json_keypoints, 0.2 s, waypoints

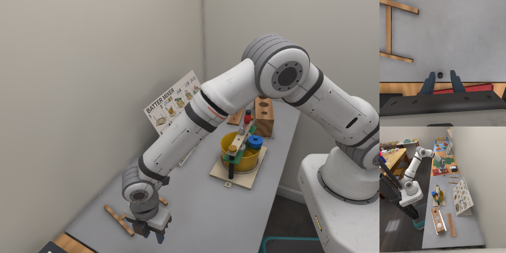R 635 170 102, 0 1 -100, -94 33 0, 35. Base. Camera 469 514 741, 9 -80 -60, -100 -7 -7
{"arm": {"points": [635.1, 168.8, 222.1, 661.4, 160.6, 102.1, 609.3, 178.9, 102.1]}, "base": [0.0, 0.0, 0.000]}

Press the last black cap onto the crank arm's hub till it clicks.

{"arm": {"points": [664.5, 208.8, 164.1, 690.7, 200.4, 44.1, 638.8, 219.1, 44.1]}, "base": [-0.7, 0.0, -0.001]}
